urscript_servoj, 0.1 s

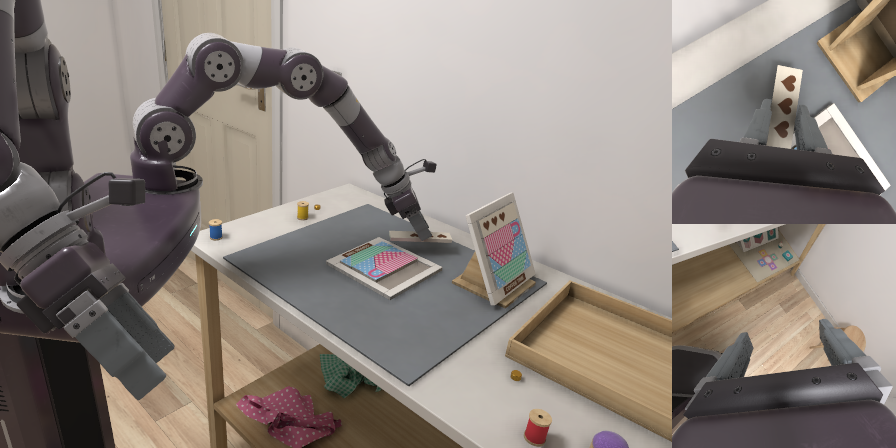R joints 66 -11 6 147 77 35 21, 286 -382 1096, 67 -12 -73, 31 -85 43, 94. L joints 29 39 47 54 -125 -15 -73, 586 429 864, 55 7 -84, 12 -99 0, 36. Torso joints 715. Base. Camera 486 -745 1432, -9 90 -44, 99 12 5
servoj([1.1458, -0.1899, 0.1127, 2.5726, 1.3395, 0.6136, 0.3616]) # right
rq_move(0) # right
servoj([0.5095, 0.6852, 0.8193, 0.9393, -2.1785, -0.2578, -1.2720]) # left
rq_move(159) # left
set_torso([0.715])
set_base([0.000, 0.000, 0.0000])

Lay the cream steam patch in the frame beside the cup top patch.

servoj([1.1456, -0.1897, 0.1122, 2.5724, 1.3383, 0.6146, 0.3630]) # right
servoj([0.3664, 0.5874, 0.8139, 1.1579, -2.0595, 0.0007, -1.0738]) # left
rq_move(174) # left
set_base([0.000, 0.000, 0.0003])
